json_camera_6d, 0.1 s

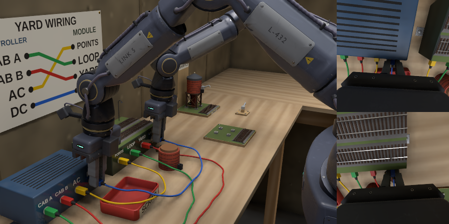R -29 73 1053, -9 93 37, 46 -29 84, 12. L -162 152 819, -9 93 37, 46 -29 84, 12. Base. Camera 454, 0 -94 -33
{"right": {"position": [-0.029, 0.073, 1.053], "rotation": [-0.882, -0.242, 0.405, 0.464, -0.290, 0.837], "gripper": 0.012}, "left": {"position": [-0.162, 0.152, 0.819], "rotation": [-0.882, -0.242, 0.405, 0.464, -0.290, 0.837], "gripper": 0.012}, "base": [0.000, 0.000, 0.000]}

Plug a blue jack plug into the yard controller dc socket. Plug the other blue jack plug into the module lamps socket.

{"right": {"position": [-0.038, 0.070, 1.057], "rotation": [-0.881, -0.252, 0.401, 0.464, -0.288, 0.838], "gripper": 0.000}, "left": {"position": [-0.170, 0.150, 0.824], "rotation": [-0.880, -0.253, 0.402, 0.465, -0.290, 0.836], "gripper": 0.000}, "base": [0.000, 0.000, 0.000]}
